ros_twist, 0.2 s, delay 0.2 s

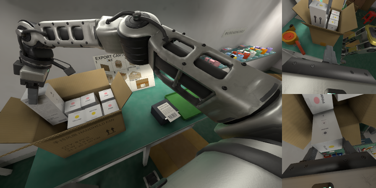R 507 205 281, 0 55 -84, -100 -1 -1, 73. L 424 396 275, 4 -82 -58, -100 -5 0, 0. Base. Head -26 44. Camera 114 -35 521, 65 -31 -69, -43 -90 0

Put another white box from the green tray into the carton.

right_twist: {linear: {x: 0.000, y: 0.002, z: -0.178}, angular: {x: 0.00, y: 0.00, z: 0.00}}
right_gripper: {position: 0.072}
left_twist: {linear: {x: 0.000, y: 0.000, z: 0.000}, angular: {x: 0.00, y: 0.00, z: 0.00}}
left_gripper: {position: 0.000}
cmd_vel: {linear: {x: 0.000, y: 0.000}, angular: {z: 0.00}}
head: {pan: 0.00, tilt: 0.00}
